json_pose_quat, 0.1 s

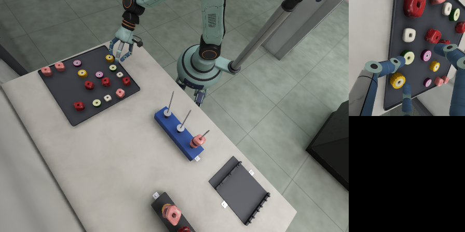R 245 -414 71, 57 -10 -81, 53 -72 46, 69, tips 0 -12 147, 50 29 147, -51 29 147. Base. Camera 773 -45 743, -44 0 -90, -32 93 16
{"arm": {"position": [0.245, -0.414, 0.071], "rotation": [0.158, 0.889, 0.342, 0.261], "gripper": 0.069, "thumb": [0.000, -0.012, 0.147], "index": [0.050, 0.029, 0.147], "middle": [-0.051, 0.029, 0.147]}, "base": [0.000, 0.000, 0.000]}

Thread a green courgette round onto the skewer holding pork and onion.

{"arm": {"position": [0.275, -0.420, 0.052], "gripper": 0.070, "middle": [-0.051, 0.030, 0.147]}}
